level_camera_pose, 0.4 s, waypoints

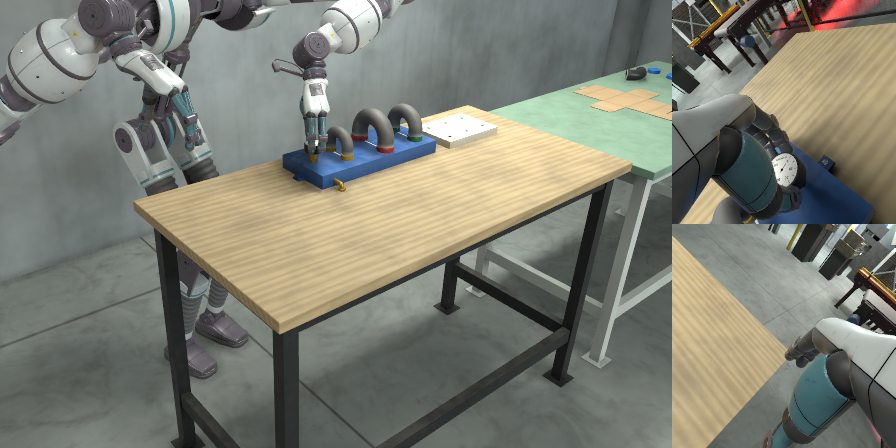R -334 510 1314, 0 100 0, 84 0 -54, 119, tips 21 -14 152, 30 130 154, 6 130 155. L -46 693 1727, 1 100 0, -26 0 97, 43, tips 22 -25 153, 34 -88 154, 9 -89 154. Base. Camera 1640, 1 48 88, 100 -2 0
R417627578500600500584500446119t500500500i500500500m500500500 L489673682501600500474500597043t500500500i500500500m500500500 B500500500

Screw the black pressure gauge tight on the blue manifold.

R417628578500600500584500446119 L489673682499600499528501596028t501477495i499510498m500512497 B499500500
